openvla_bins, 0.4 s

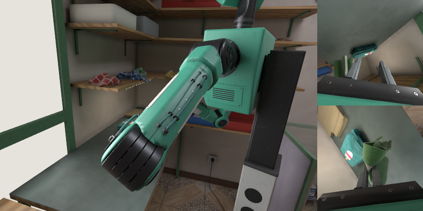R 3 66 1136, -44 64 63, 54 75 -38, 10. L -132 166 909, -32 21 92, -84 -51 -17, 46. Base. Camera 1387, 5 -96 -28

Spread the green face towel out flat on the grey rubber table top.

128 128 128 128 128 127 17 128 128 128 128 128 128 106 134 131 79
